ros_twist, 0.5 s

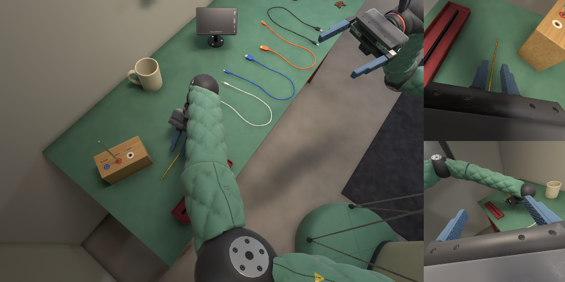R 638 -55 325, 45 87 -18, 89 -46 -3, 110. L 880 284 36, -9 79 -61, 99 12 0, 25. Camera 633 446 737, 24 -33 -91, -80 -60 1

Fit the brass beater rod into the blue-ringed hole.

right_twist: {linear: {x: 0.000, y: 0.000, z: 0.000}, angular: {x: 0.00, y: 0.00, z: 0.00}}
right_gripper: {position: 0.110}
left_twist: {linear: {x: 0.001, y: 0.003, z: -0.004}, angular: {x: 0.00, y: 0.00, z: 0.00}}
left_gripper: {position: 0.025}
